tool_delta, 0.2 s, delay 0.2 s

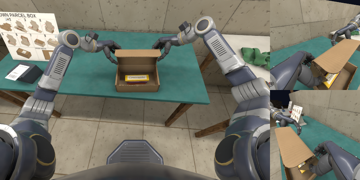R 116 406 469, -46 83 -32, -54 2 84, 36, tips 15 22 124, 21 73 125, 4 73 126, -13 73 121, -27 76 109. L -90 410 459, 55 82 -15, -37 8 -92, 50, tips 16 -14 124, 21 -79 125, 4 -79 125, -13 -80 122, -27 -82 110. Base. Head 0 58. Camera 1367, 0 85 53, 100 0 0

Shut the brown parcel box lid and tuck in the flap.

R501481521481492487498t501502501i501499500m500500500r500500500l500500499 L498522518520493515499t501500501i500501500m500500500r500500500l500500500 E499500
